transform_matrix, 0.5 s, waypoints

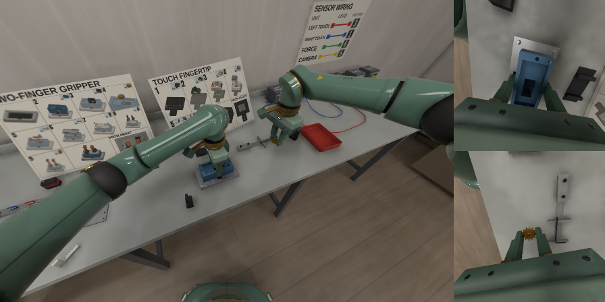R 584 -184 107, 0 1 -100, 86 51 0, 25. L 505 39 48, 0 1 -100, 92 39 0, 56. Base. Head 0 48. Camera 173 0 504, 67 0 -75, 0 -100 0
right matrix: -0.513 0.859 0.000 0.584 0.859 0.513 0.007 -0.184 0.006 0.003 -1.000 0.107; gripper: 0.025
left matrix: -0.392 0.920 0.000 0.505 0.920 0.392 0.006 0.039 0.006 0.002 -1.000 0.048; gripper: 0.056
base: 0.000 0.000 0.000
head: -0.001 0.840

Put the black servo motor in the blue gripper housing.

right gripper: 0.000
left matrix: -0.394 0.919 -0.001 0.504 0.919 0.394 0.008 0.039 0.008 0.002 -1.000 0.049; gripper: 0.066
head: 0.000 0.841
